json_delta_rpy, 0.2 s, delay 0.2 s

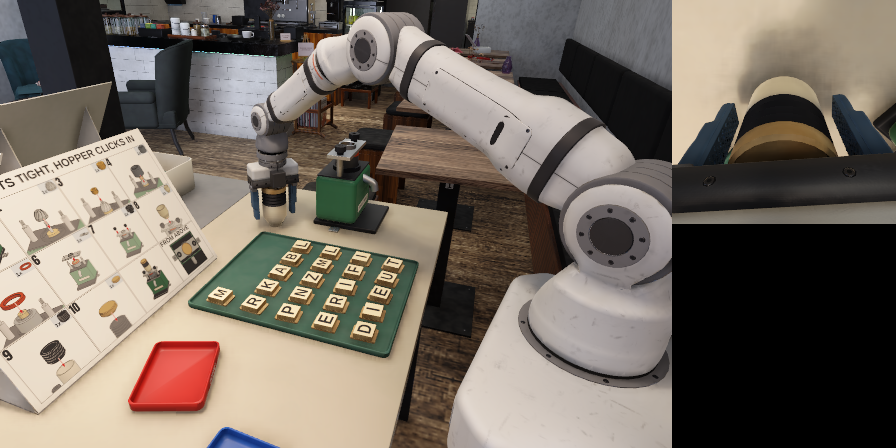R 738 -206 38, 1 0 -100, -52 -85 0, 78. Base. Camera 107 525 500, 47 -75 -46, -84 -54 2

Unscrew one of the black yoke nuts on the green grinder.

{"arm": {"position": {"x": -0.9, "y": -0.4, "z": 19.1}}}
